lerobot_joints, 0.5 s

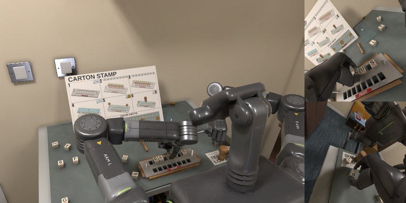R joints 110 49 -103 87 132 -106 -118, 426 -268 36, -4 2 -100, -93 38 5, 18, tips 15 23 124, 15 70 125, 6 43 74, -10 40 66, -21 39 59. L joints 108 13 -93 120 61 -97 106, 420 -30 45, 3 2 -100, -100 -1 -3, 9, tips 15 -29 124, 16 -62 126, 7 -45 63, -10 -42 56, -22 -41 51. Torso joints 189. Base. Camera -206 332 723, 78 -34 -52, -38 -92 4
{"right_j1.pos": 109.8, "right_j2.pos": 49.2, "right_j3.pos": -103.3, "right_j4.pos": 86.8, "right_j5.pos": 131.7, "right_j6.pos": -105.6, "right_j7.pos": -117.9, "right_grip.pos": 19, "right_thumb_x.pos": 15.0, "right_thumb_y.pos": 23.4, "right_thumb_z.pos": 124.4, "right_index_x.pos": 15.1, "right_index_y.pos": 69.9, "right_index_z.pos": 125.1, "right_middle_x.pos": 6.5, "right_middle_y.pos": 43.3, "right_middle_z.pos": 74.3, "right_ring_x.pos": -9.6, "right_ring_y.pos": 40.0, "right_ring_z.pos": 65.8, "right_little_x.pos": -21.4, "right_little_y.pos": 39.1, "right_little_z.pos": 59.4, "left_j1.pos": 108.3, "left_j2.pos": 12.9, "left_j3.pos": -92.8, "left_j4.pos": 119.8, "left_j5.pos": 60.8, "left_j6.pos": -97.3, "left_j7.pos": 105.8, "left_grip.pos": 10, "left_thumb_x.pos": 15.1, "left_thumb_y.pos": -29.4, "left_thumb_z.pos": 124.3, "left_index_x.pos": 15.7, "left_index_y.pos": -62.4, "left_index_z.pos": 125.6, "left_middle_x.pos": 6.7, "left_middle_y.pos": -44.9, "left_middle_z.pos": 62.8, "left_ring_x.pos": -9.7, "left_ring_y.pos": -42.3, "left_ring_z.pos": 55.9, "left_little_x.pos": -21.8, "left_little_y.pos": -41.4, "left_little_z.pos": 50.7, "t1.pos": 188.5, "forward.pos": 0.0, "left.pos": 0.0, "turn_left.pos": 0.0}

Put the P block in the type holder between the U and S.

{"right_j1.pos": 109.5, "right_j2.pos": 49.3, "right_j3.pos": -103.3, "right_j4.pos": 86.9, "right_j5.pos": 131.4, "right_j6.pos": -105.4, "right_j7.pos": -118.0, "right_grip.pos": 19, "right_thumb_x.pos": 15.1, "right_thumb_y.pos": 23.3, "right_thumb_z.pos": 124.3, "right_index_x.pos": 14.9, "right_index_y.pos": 70.5, "right_index_z.pos": 125.0, "right_middle_x.pos": 6.3, "right_middle_y.pos": 43.3, "right_middle_z.pos": 73.6, "right_ring_x.pos": -9.7, "right_ring_y.pos": 40.0, "right_ring_z.pos": 65.9, "right_little_x.pos": -21.2, "right_little_y.pos": 39.2, "right_little_z.pos": 59.5, "left_j1.pos": 107.5, "left_j2.pos": 12.8, "left_j3.pos": -93.5, "left_j4.pos": 119.9, "left_j5.pos": 59.6, "left_j6.pos": -97.0, "left_j7.pos": 106.1, "left_grip.pos": 0, "left_thumb_x.pos": 16.1, "left_thumb_y.pos": -40.6, "left_thumb_z.pos": 121.3, "left_index_x.pos": 17.5, "left_index_y.pos": -51.3, "left_index_z.pos": 122.5, "left_middle_x.pos": 6.6, "left_middle_y.pos": -44.9, "left_middle_z.pos": 62.7, "left_ring_x.pos": -9.8, "left_ring_y.pos": -42.5, "left_ring_z.pos": 55.8, "left_little_x.pos": -21.4, "left_little_y.pos": -41.5, "left_little_z.pos": 50.6, "t1.pos": 188.5, "forward.pos": 0.1, "left.pos": 0.0, "turn_left.pos": 0.0}
